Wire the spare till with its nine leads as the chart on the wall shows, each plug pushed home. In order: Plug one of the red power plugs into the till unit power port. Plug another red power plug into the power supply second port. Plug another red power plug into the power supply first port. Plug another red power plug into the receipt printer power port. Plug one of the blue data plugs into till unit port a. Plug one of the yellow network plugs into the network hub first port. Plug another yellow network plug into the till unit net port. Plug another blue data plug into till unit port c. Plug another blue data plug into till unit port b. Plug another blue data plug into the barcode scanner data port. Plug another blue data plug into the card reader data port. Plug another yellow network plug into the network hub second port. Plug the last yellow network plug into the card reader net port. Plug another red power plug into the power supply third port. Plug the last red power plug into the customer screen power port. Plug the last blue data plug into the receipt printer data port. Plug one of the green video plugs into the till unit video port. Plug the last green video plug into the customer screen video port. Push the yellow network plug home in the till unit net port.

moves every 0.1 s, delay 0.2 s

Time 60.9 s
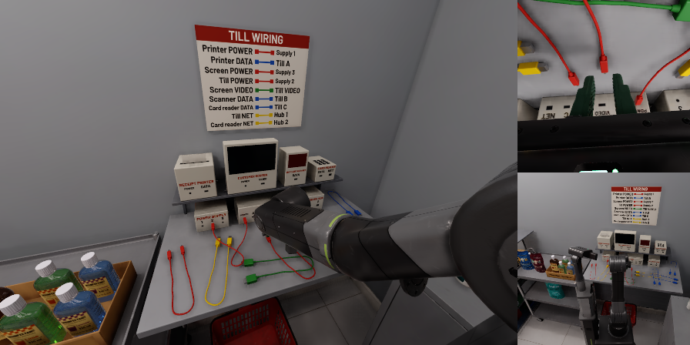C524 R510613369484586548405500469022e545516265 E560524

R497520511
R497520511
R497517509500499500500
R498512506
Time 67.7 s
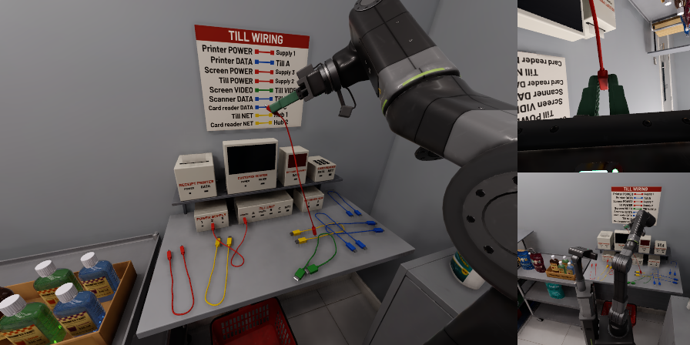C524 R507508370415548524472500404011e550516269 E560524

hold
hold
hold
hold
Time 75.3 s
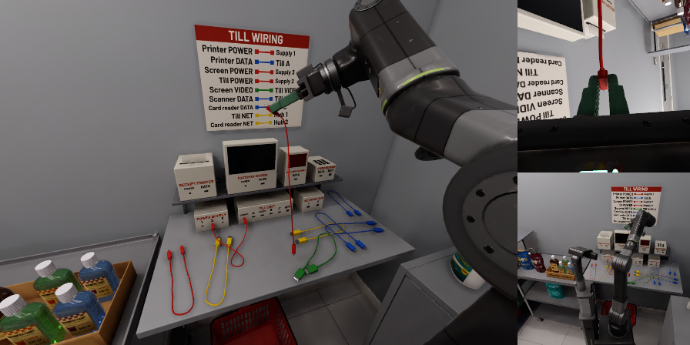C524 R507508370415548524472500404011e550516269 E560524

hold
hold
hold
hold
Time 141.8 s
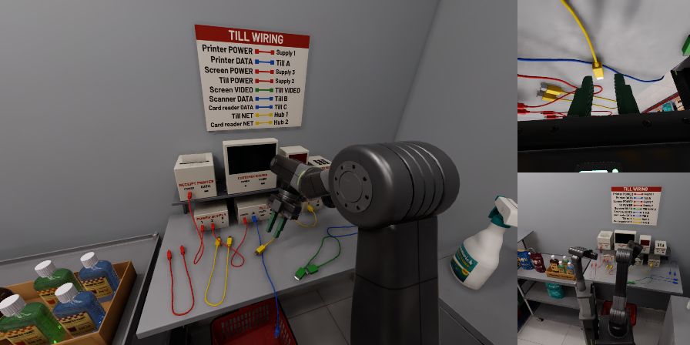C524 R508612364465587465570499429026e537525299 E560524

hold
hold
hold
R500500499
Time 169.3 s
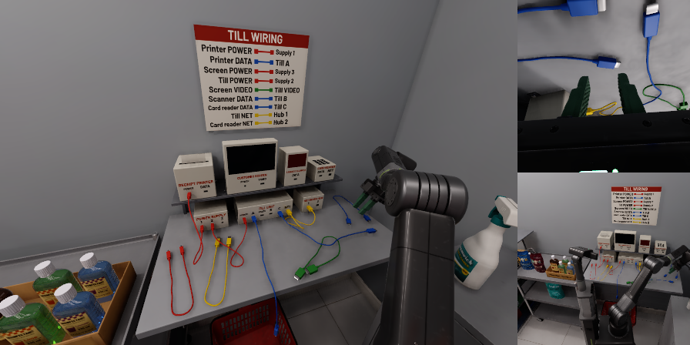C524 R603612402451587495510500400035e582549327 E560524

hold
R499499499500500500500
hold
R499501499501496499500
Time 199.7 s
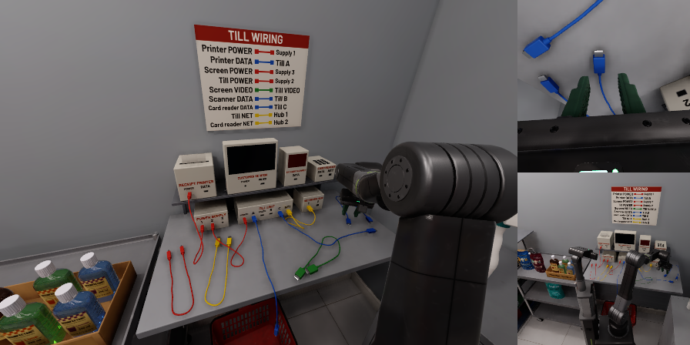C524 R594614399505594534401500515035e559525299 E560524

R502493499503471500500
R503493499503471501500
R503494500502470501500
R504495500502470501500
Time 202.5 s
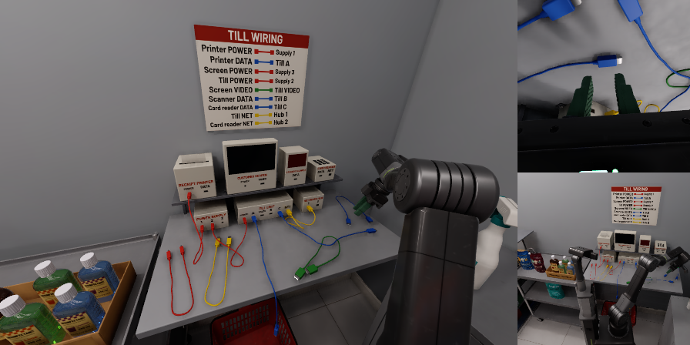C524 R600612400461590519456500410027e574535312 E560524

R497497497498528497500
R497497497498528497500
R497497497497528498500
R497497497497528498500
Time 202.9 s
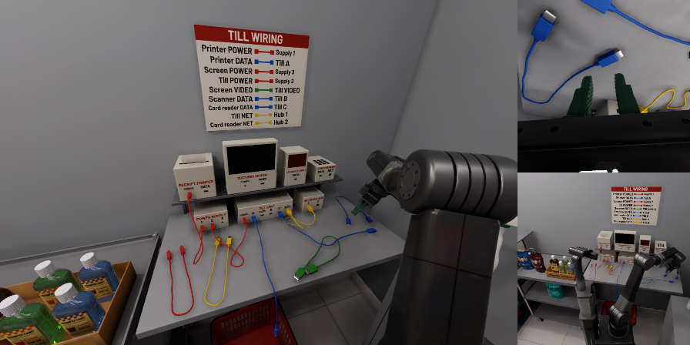C524 R599611399476592530422500438027e568529305 E560524

R497498497497528498500
R496499497497528499500
R496500497497529499500
R496499497497529499500
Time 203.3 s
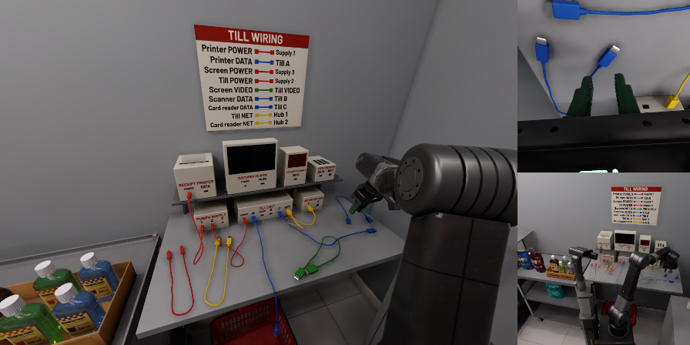C524 R598611398492594532403500476027e563526300 E560524

R496499497496528500500
R496501497496527501500
R497502497497525501500
R497502497498519500500
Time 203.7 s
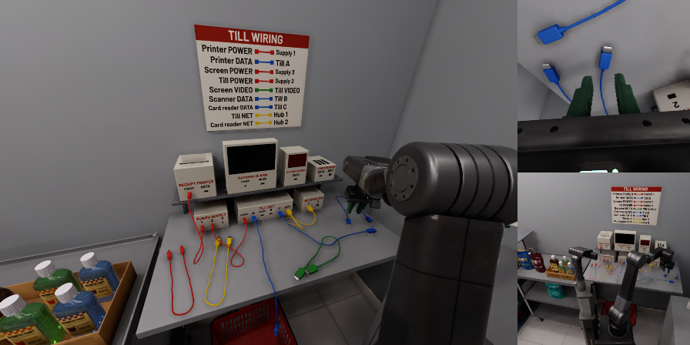C524 R597611398504596528401500514027e560525300 E560524

R497503497499513500500
R498502498499507500500
hold
hold
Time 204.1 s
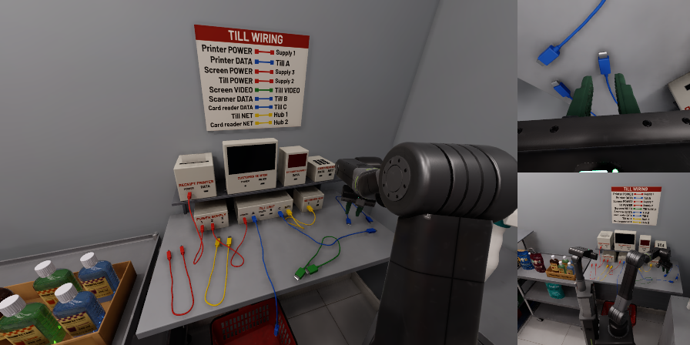C524 R595612397511597523408500540027e558526301 E560524

hold
R501508501501498501500
R501518504501497501500
R502523505500497500500
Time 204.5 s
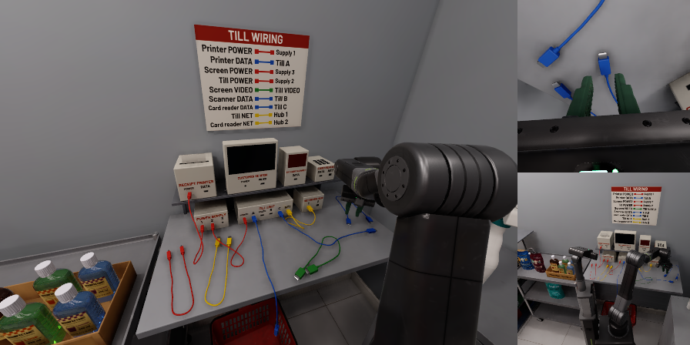C524 R595612397510597524408500539027e558526301 E560524

R502522505500497500500
R501518504500497500500
R501513502
R500507500500499500500
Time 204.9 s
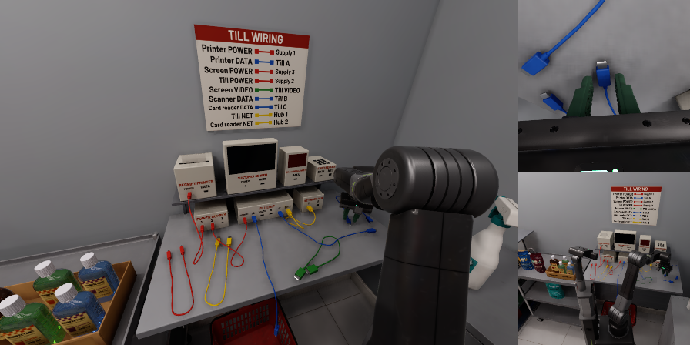C524 R596622400509597524406499535027e559529306 E560524

hold
hold
R500499499501500500473
hold
hold
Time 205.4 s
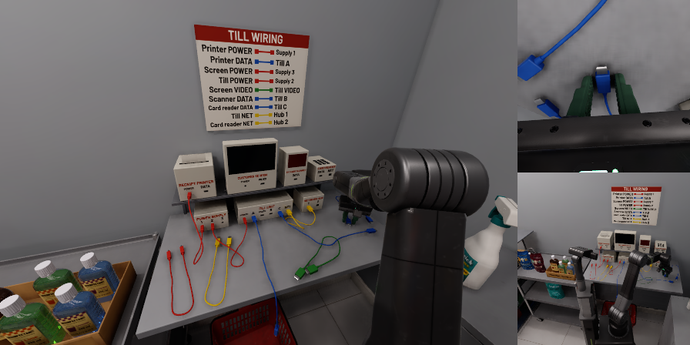C524 R596625400508597524406500534027e560530308 E560524

hold
hold
hold
R499497499
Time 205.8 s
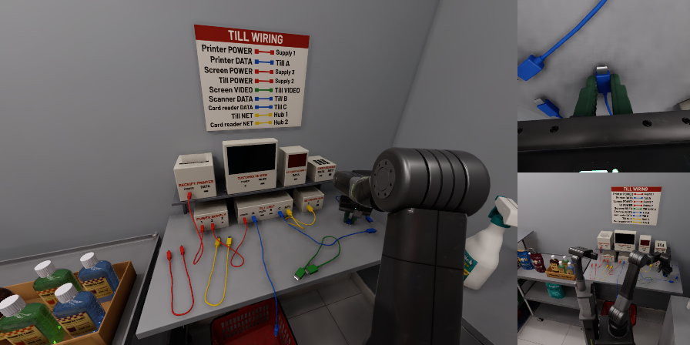C524 R596625400508597525406499534016e560530308 E560524

R496487498500504500500
R492476496500509500500
R493468496500517500500
R498468498500525500500
R510481503500528500500
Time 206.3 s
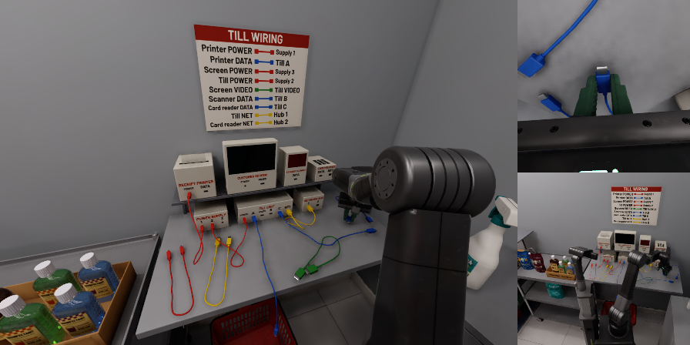C524 R594620400510597524408499540016e558528305 E560524

R519500506500529500500
R513519503499528500500
R499529499500525500500
R492528496500517499500
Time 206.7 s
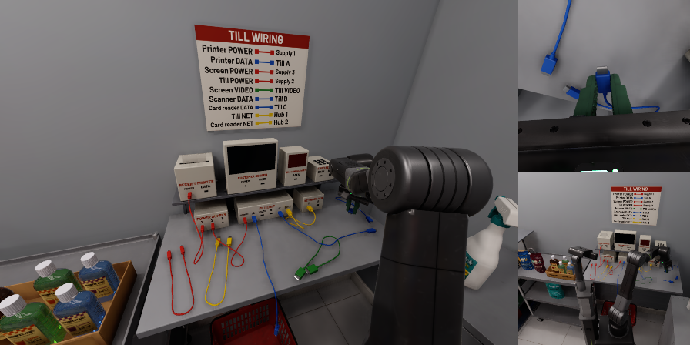C524 R599614401519597517436499577016e558530309 E560524

R493521496500509500500
R496511497501504500500
R499503498
R500499499500500500500
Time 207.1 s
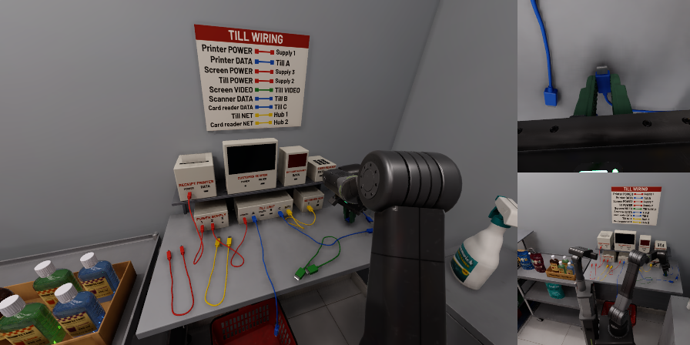C524 R597624400523597512454500589016e557532312 E560524

hold
R499498499
R496489496
R491478493
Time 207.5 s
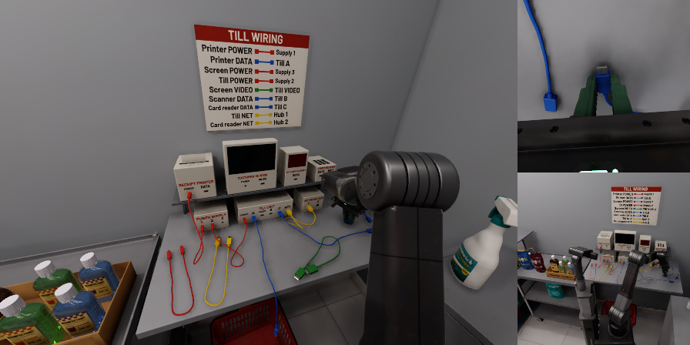C524 R596625400523597512455500589016e557532313 E560524

R481471489
R472469484
R466471481
R463475480500499500500
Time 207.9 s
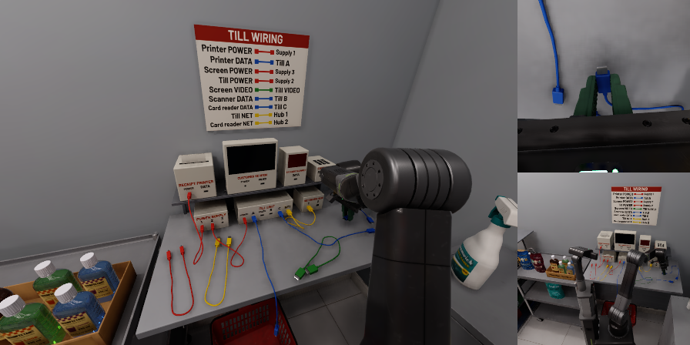C524 R592617398523597512455500589016e555529307 E560524

R461480479
R459485478
R458490478
R457495479500499501500
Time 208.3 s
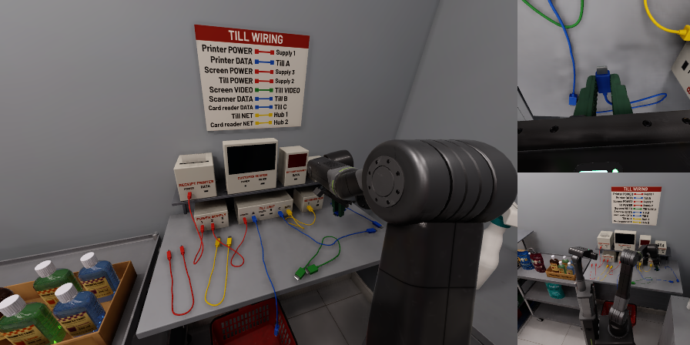C524 R574606388523596512454500589016e547522292 E560524

R457500478
R457503478
R457505478499499500500
R458508477
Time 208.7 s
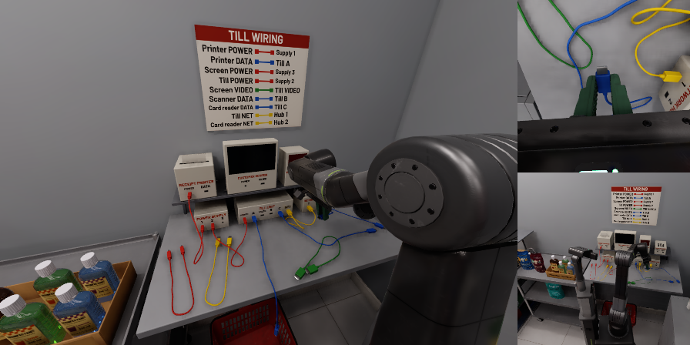C524 R555604379523597513454499589016e543519283 E560524

R461513476
R466519478
R478529485500499501500
R490536491
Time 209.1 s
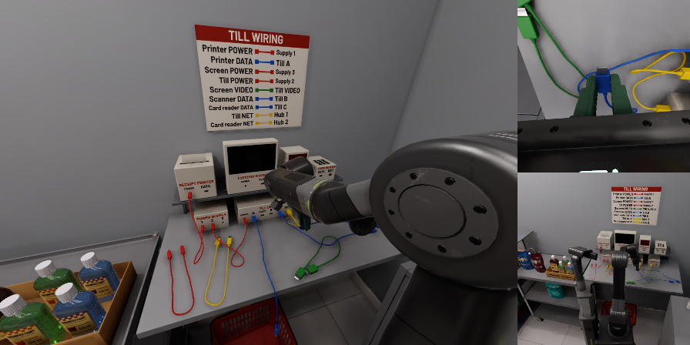C524 R538608370523596512453500588016e541518278 E560524

R497532496500500501500
R499523498
R501512499
hold
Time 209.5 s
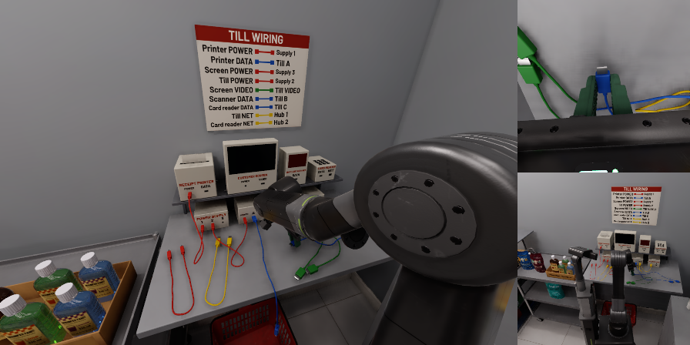C524 R532623366523597512452500588016e538519282 E560524

hold
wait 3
R501500500
hold
hold
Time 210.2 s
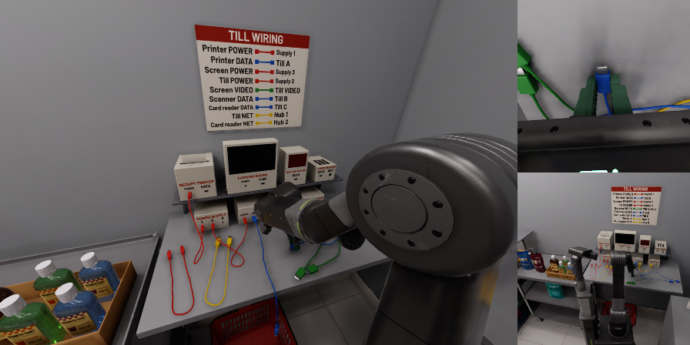C524 R532625365522597512452500588016e537520282 E560524

hold
R500500500500500500511
hold
hold
R501499499
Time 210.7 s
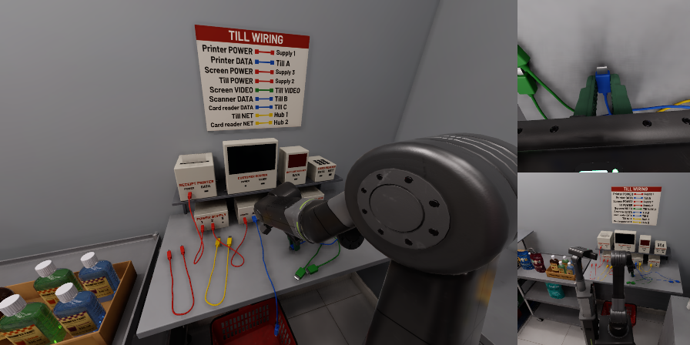C524 R532625366523597512452500588016e537520283 E560524

hold
hold
R500495499500498500500
R498486498501494500500
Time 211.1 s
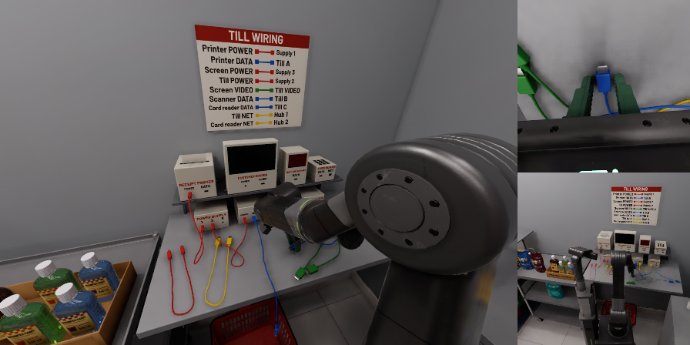C524 R532625366523597512452500588027e537520283 E560524

R496483497501487499500
R497486497501478498500
R498489498502472498500
R498490498502470499500
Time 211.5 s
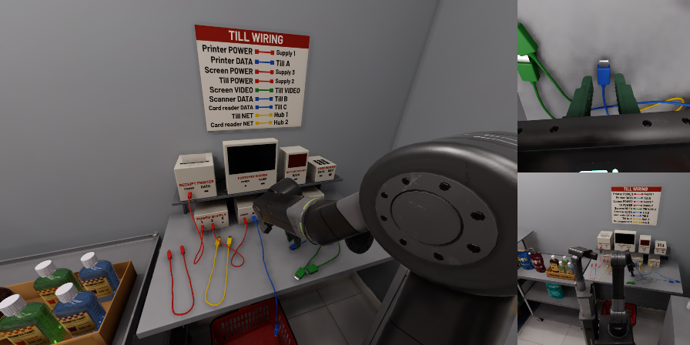C524 R531620365521596516439500580027e539519279 E560524

R498491498502470499500
R499492499502471499500
R500492499502471499500
R500492499503470499500
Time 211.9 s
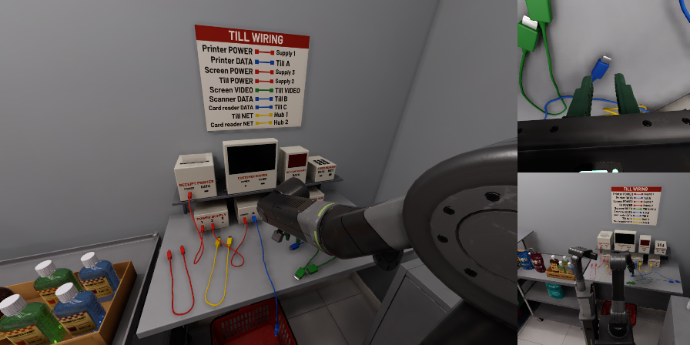C524 R529615365512595529408500540027e543517269 E560524

R500492499503470500500
R500493499503470500500
R501493500503470500500
R501493499502470500500
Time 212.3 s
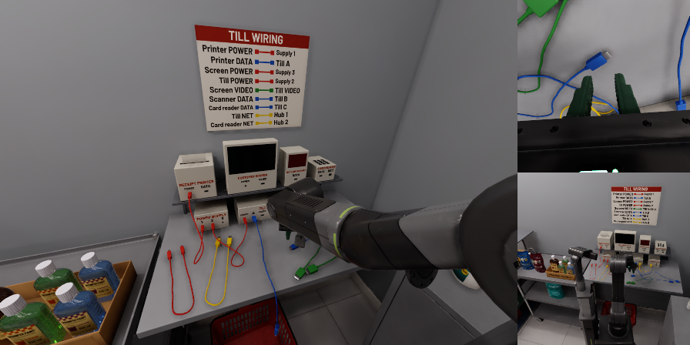C524 R529612365500594535400499501027e546516264 E560524

R502492500502470500500
R503493500502470501500
R504494501502470501500
R505495501502470501500
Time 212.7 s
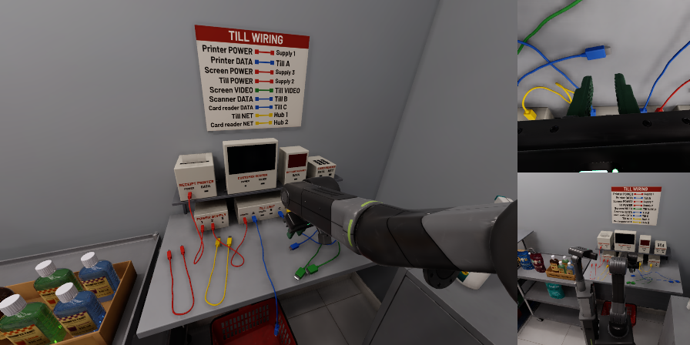C524 R530609365481592533413500451027e548516261 E560524

R505496501502470502500
R506496501502470502500
R507497502502470502500
R507498502501470502500
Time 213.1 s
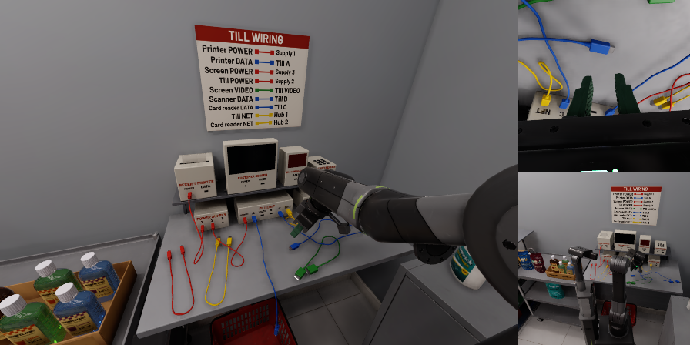C524 R532607365465591524444500417027e548516266 E560524

R508499502501470502500
R508501501501470502500
R507503501500470502500
R507504502500470503500
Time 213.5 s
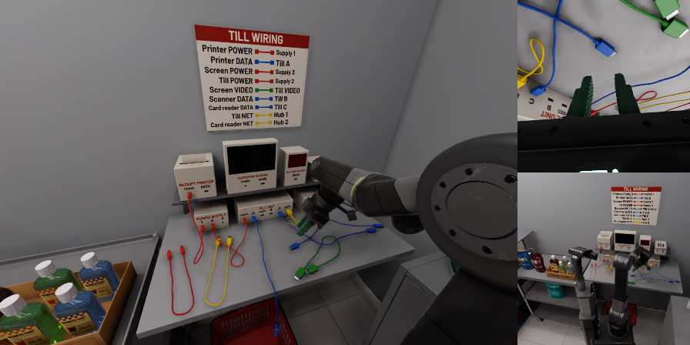C524 R535607366455589507486500401027e549518277 E560524

R507506501500470503500
R505507500500471502500
R503508500499476502500
R503509500499483501500
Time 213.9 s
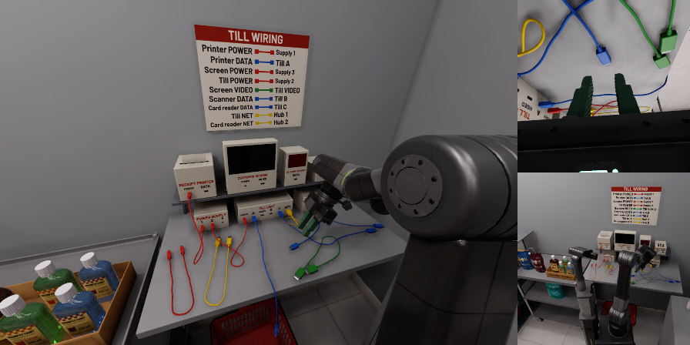C524 R537610367454587485532501405027e550522291 E560524

R502507499500490501500
hold
R500500499500499500500
hold
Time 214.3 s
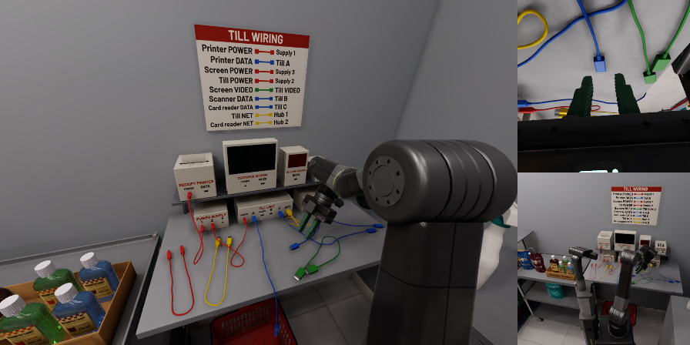C524 R538613367456586476548500412027e550524297 E560524

hold
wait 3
R500499498
hold
hold
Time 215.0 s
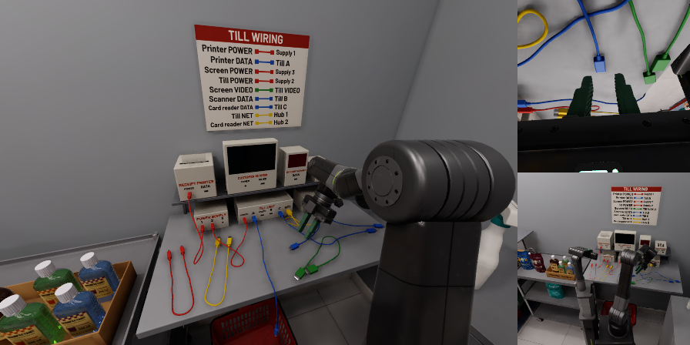C524 R538613367456586476548500412027e550524297 E560524

hold
R496508498
R491517497
R488521497
R489521496
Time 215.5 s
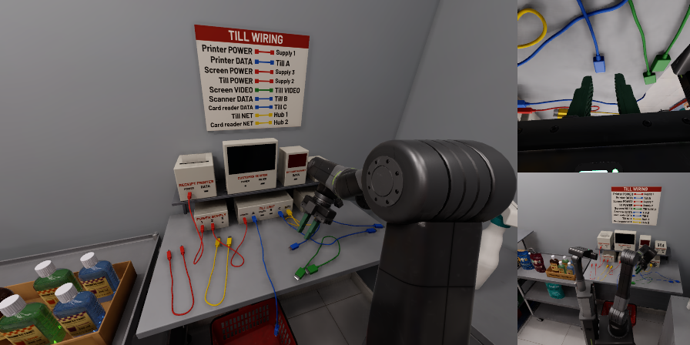C524 R537615367456586476548500412027e549524298 E560524

R491517496
R493512497
R496506498
hold
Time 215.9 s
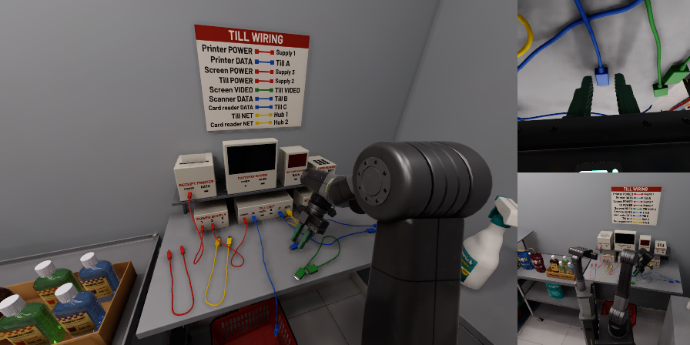C524 R532623366456586476548500412027e548525300 E560524

hold
R501499499501500500473
hold
hold
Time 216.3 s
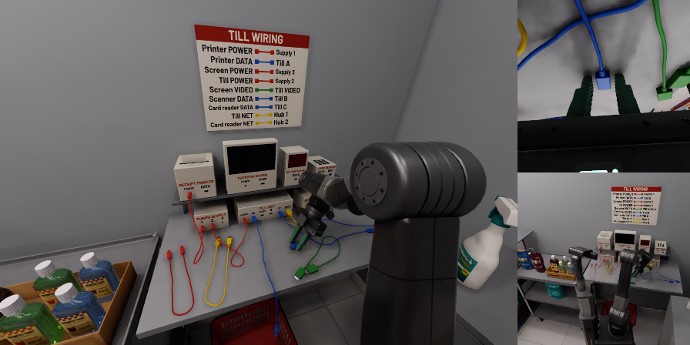C524 R531625365456587476548500412027e547525300 E560524

hold
hold
hold
R500497500
R500486501500505500500
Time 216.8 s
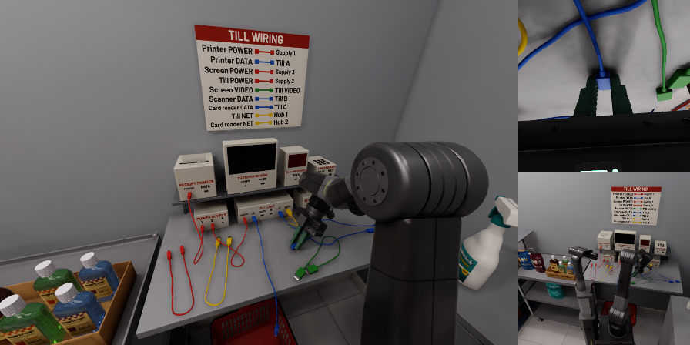C524 R531625365456587477548501412016e547525300 E560524

R499474502500511500500
R498468505500519499500
R497468509500526499500
R495471512500529500500
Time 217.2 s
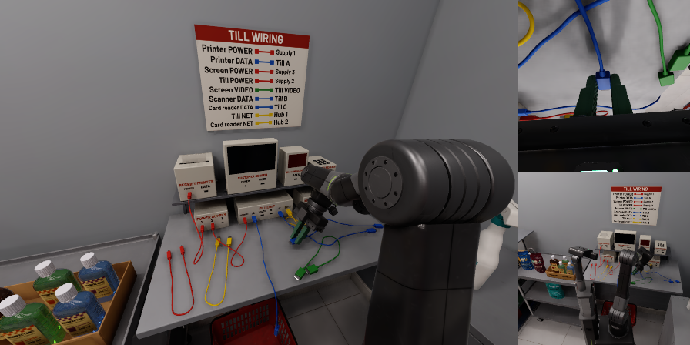C524 R531617367454587482537501407016e548523296 E560524

R493475514500529500500
R491480516500530500500
R490484518500530500500
R488491520500530500500
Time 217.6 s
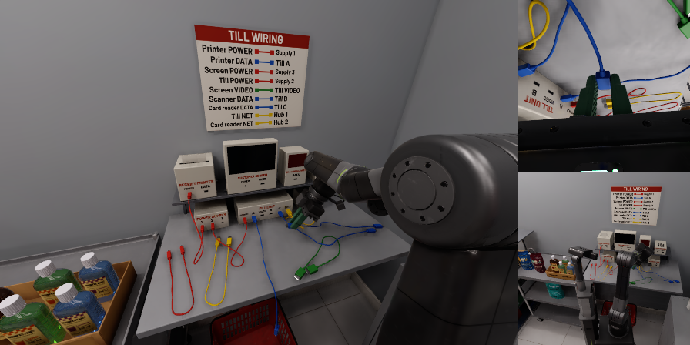C524 R528605373451587503494500400016e548520285 E560524

R487498521500530499500
R487505520500530499500
R488510519501530500500
R489514519501530500500
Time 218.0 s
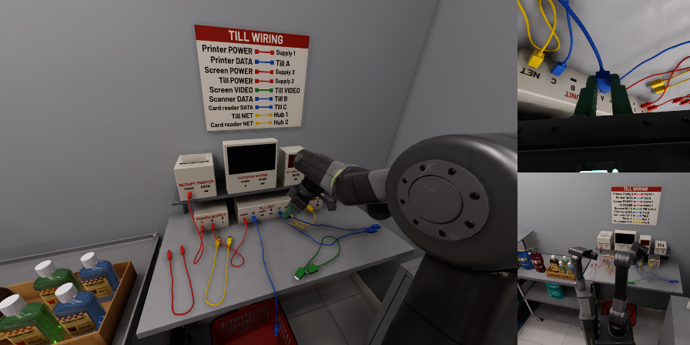C524 R523603382458588524450500414016e546518280 E560524

R489518518500529500500
R490522518499529500500
R491523518500527499500
R493521515500521499500
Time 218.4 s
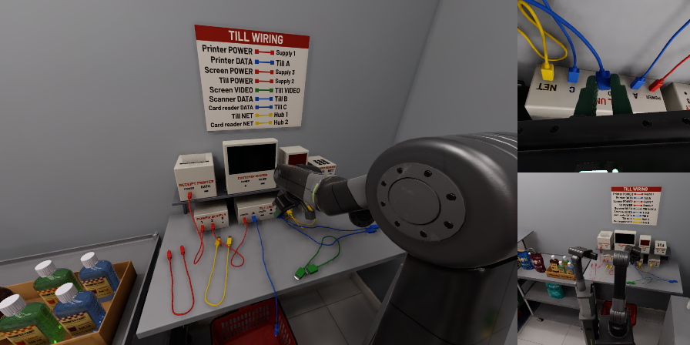C524 R517611392475588540414499449016e541520284 E560524

R495517512500515500500
R498510506501509501500
hold
R501499499500500500500
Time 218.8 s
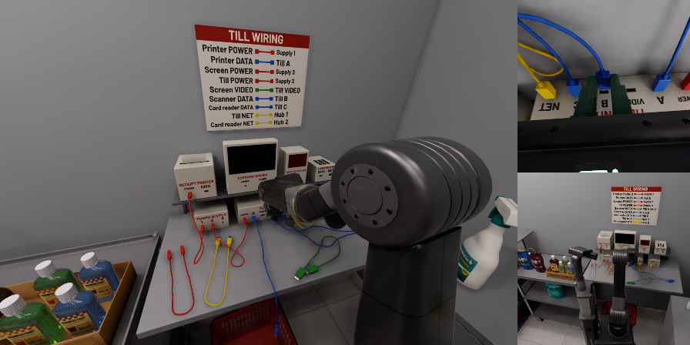C524 R514618397486588545404500471016e536522290 E560524

hold
hold
hold
hold
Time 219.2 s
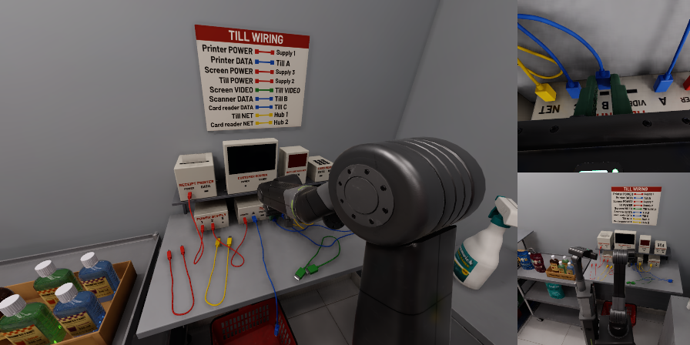C524 R514618397486588545404500471016e536522291 E560524

hold
R502500499
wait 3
R500499503504501500500
R499499507506501500500
R498499507505500500500
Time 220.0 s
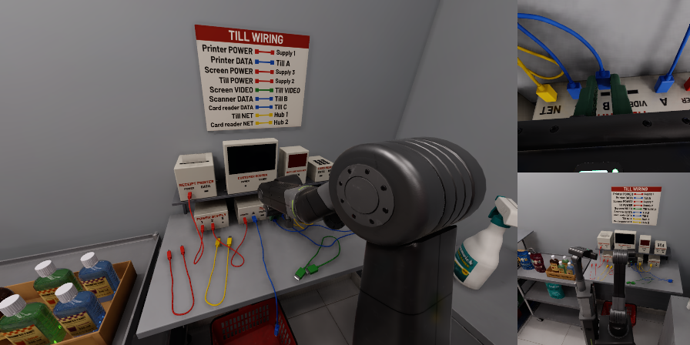C524 R515619397486588545404500471016e536522291 E560524

R498500507502500500500
R498500507
R498499508
R498499509
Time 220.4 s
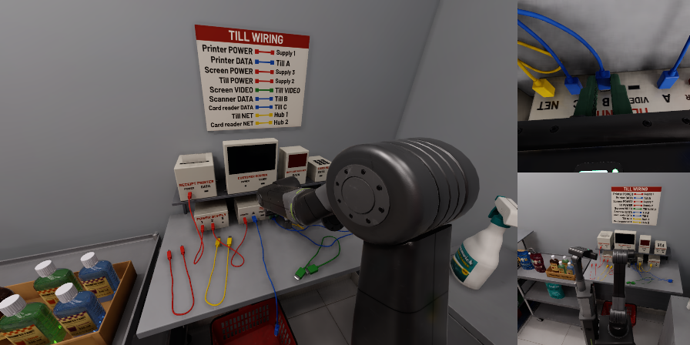C524 R514619401487585550404502472016e535523292 E560524

R498500511
R498500508
hold
R499499505
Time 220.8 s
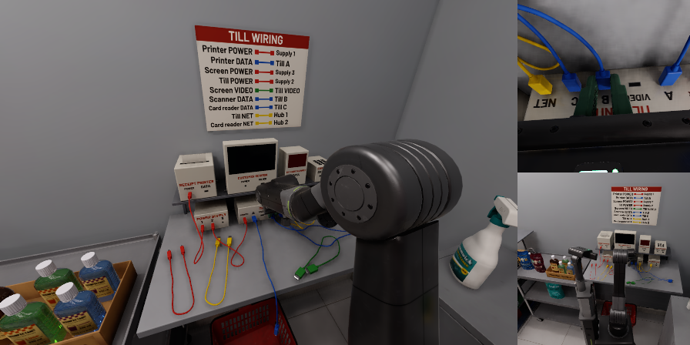C524 R513619403487586549404502472016e535524295 E560524

R500499503
R500499502
hold
hold
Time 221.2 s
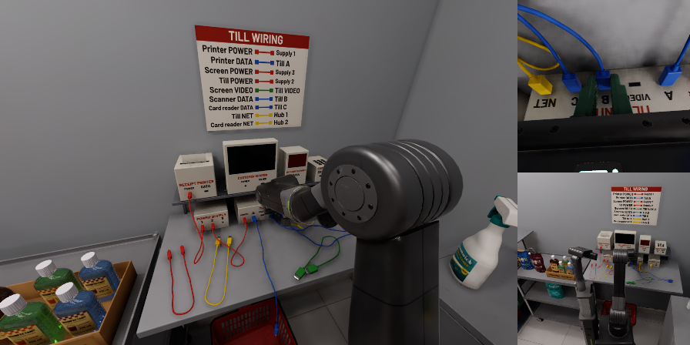C524 R513619402487586550404502472016e535523294 E560524

R501500500500500500500
hold
hold
hold
R501499499
hold
hold
hold
R501499499500500500511
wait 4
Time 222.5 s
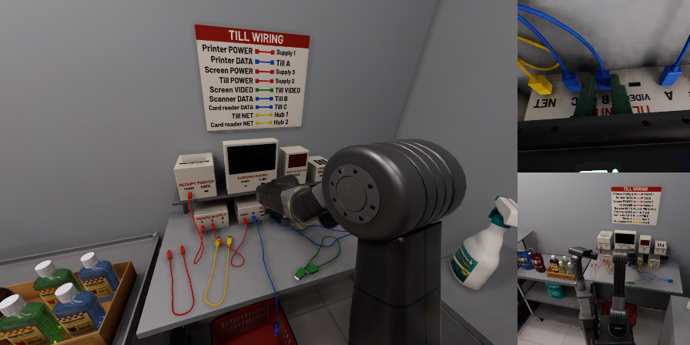C524 R513619402487586550404502472016e535523293 E560524

hold
R501498497
R504490489501502500500
R512481480501505500500
